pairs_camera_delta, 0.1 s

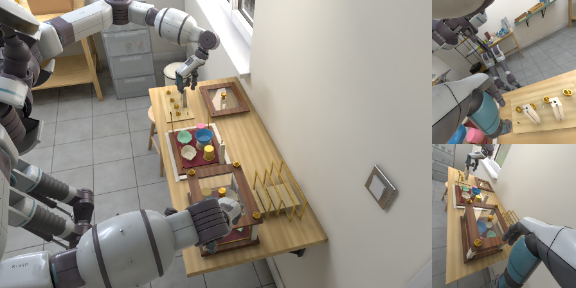R 18 250 937, -1 72 69, 51 -59 63, 90, tips 21 3 153, 34 113 154, 9 113 155. L -137 -266 1581, 0 73 68, 84 -37 39, 20, tips 21 -30 153, 23 -87 155, 9 -54 93. Base. Camera 1067, 1 -72 -70

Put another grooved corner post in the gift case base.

R: position x=+0 y=-1 z=+0 grip=+1 thumb thumb_x=+0 thumb_y=+0 thumb_z=+0 index index_x=+0 index_y=+0 index_z=+0 middle middle_x=+0 middle_y=+0 middle_z=+0 | L: position x=-16 y=-23 z=+24 rotation rx=+0.9 ry=+9.2 rz=+8.9 thumb thumb_x=+0 thumb_y=+0 thumb_z=+1 index index_x=-1 index_y=+1 index_z=+0 middle middle_x=+0 middle_y=+0 middle_z=+0 | base forward=+0 left=+0 turn_left=+0.0
